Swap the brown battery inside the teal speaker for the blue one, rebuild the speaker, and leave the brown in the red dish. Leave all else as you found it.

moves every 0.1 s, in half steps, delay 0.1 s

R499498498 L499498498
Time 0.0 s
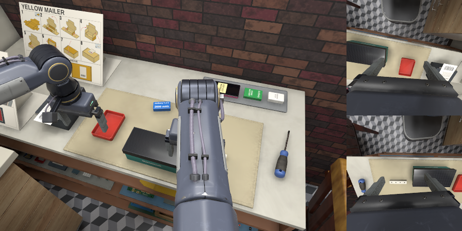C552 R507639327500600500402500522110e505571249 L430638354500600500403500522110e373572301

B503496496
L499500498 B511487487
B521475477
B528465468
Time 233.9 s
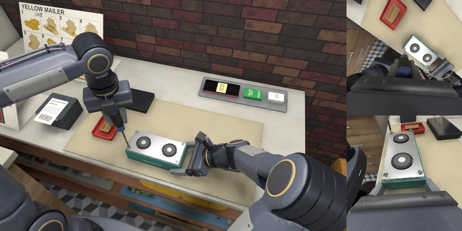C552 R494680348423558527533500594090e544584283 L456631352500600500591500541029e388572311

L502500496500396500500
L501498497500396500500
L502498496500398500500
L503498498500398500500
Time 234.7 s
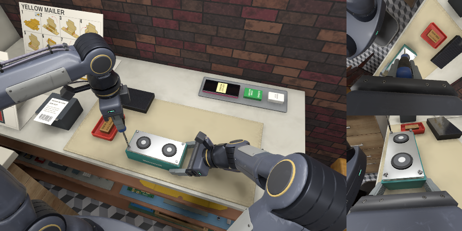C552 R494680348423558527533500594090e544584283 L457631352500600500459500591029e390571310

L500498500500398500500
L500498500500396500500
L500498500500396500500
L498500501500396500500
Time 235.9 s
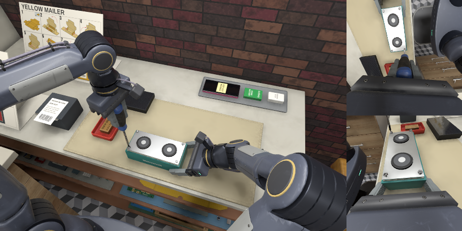C552 R494680348423558527533500594090e544584283 L457631353500600499463499407029e392570309

L497514499500480500500
L499510498500496500500
hold
hold
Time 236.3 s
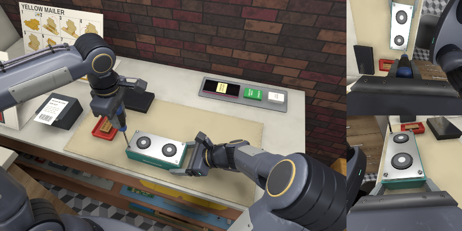C552 R494680348423558527533500594090e544584283 L456632353500600500472500404029e392570308

hold
L501506497500544500500
L502506496500588500500
L502506496500604500500
L501506497500606500500
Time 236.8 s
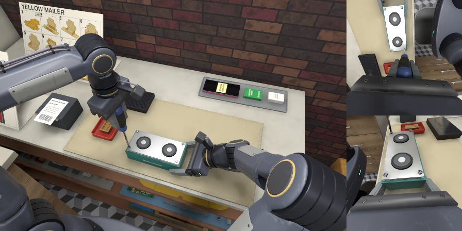C552 R494680348423558527533500594090e544584283 L457632353500600500444500417029e392570309

L501506497498606501500
L502506496498604501500
L501506494500604500500
L498506494499608498500
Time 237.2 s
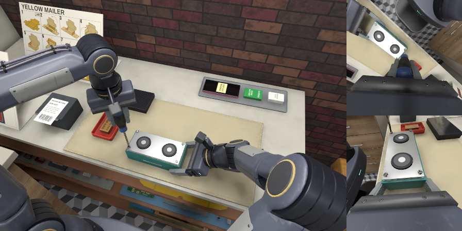C552 R494680348423558527533500594090e544584283 L457632353500600500400500492029e392571310

L498506494497604499500
L498506494498606501500
L498506494498606501500e494506509
L497506495497604499500
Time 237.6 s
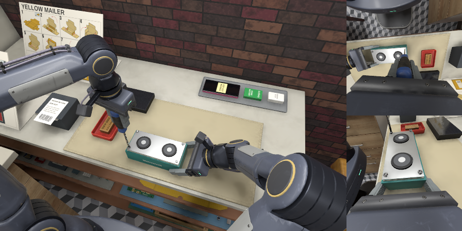C552 R494680348423558527533500594090e544584283 L457632352500600501424499565029e391571310

L497506495497606499500
L497506495500608500500
L495506496500606500500
L495506496498604501500
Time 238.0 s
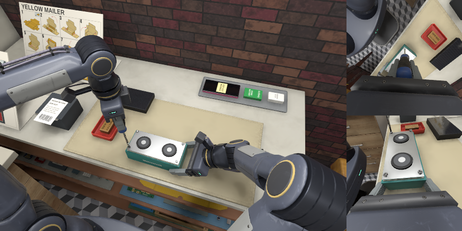C552 R494680348423558527533500594090e544585283 L457632351500600500492500600029e389572311

L496506498498604501500
L496506498498606501500
L494506499498606501500
L494506499500608500500
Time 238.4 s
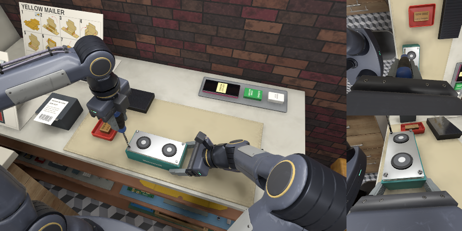C552 R494680348423558527533500594090e544585283 L456632352500600500564500577029e389572311

L494506499500608500500
L496506501498606501500
L497506502498606501500
L497506499500598500500
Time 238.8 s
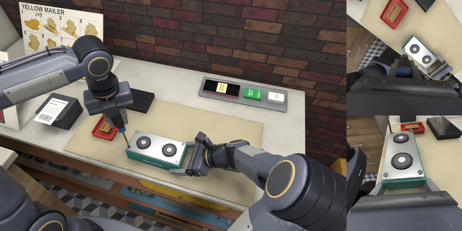C552 R494680348423558527533500594090e544585283 L456632352500600500598500518029e388572312

L497498499500564500500
L499492498500516500500
L498490497500462500500
L499494496500418500500
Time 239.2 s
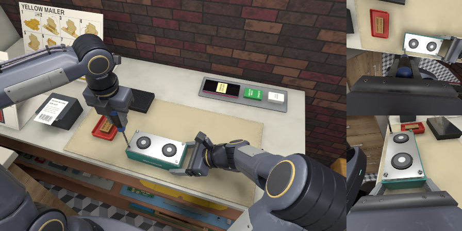C552 R494680348423558527533500594090e544584283 L456631352500600500598499478029e388572312

L501498494500400500500
L501498494498398501500
L501498497498396501500
L501498497500396500500
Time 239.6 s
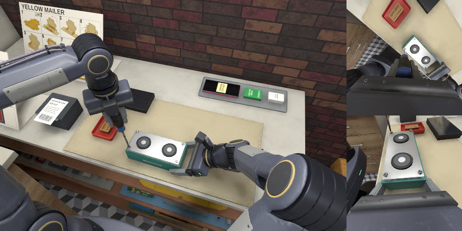C552 R494680348423558527533500594090e544584283 L456631352500600499587500550029e389572311

L502498496501398502500
L502498496501398502500
L503500498500398500500
L502500499500396500500
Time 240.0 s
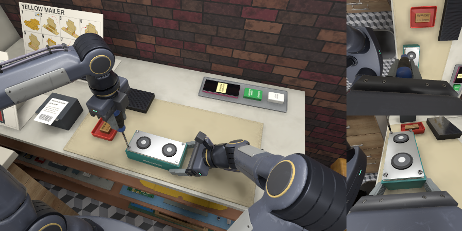C552 R494680348423558527533500594090e544584283 L456631351499600500535500594029e390572311

L501498502500396500500
L503498501500396500500
L502498499500396500500
L500498500500398500500
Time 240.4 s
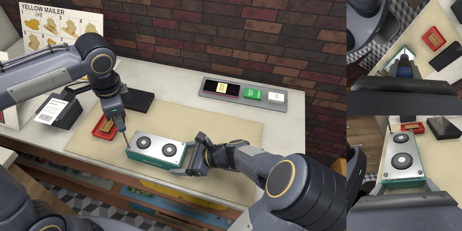C552 R494680348423558527533500594090e544584283 L457631352500600499458501591029e391571310

L501498502502396499500
L499500503500398500500
L498500501500398500500
L498498501500396500500
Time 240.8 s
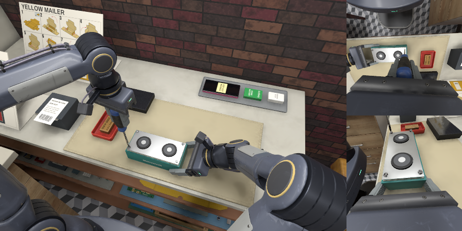C552 R494680348423558527533500594090e544584283 L457631352500600499404500526029e392571310

L497498499500396500500
L497498499500398500500
L497498499500398500500
L496498501500396500500
